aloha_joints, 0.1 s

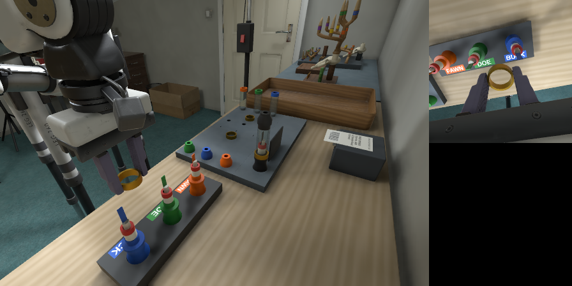R joints 75 105 -77 96 -73 102 -158, 694 -210 180, -1 1 -100, 3 -100 -1, 36. Torso joints 543. Camera 947 -325 387, -50 68 -54, 82 57 -4
[1.309, 1.833, -1.341, 1.673, -1.269, 1.773, -2.751, 0.33, 0.543]

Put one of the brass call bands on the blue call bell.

[1.309, 1.810, -1.370, 1.608, -1.315, 1.765, -2.828, 0.28, 0.542]
